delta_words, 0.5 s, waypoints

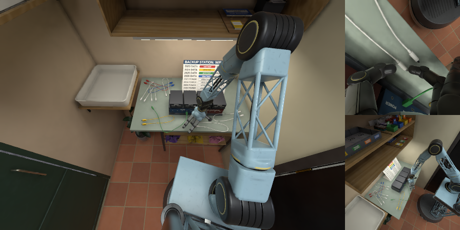R 207 879 515, 0 100 -1, -77 -1 -64, 27, tips 0 -27 158, 30 125 157, 0 24 160, -30 125 157. Base. Camera 895, 0 83 55, 100 0 0

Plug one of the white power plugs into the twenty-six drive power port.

R down 16 tipaway 0 open 1t500500500i500500500m500500500r500499500 B500500500
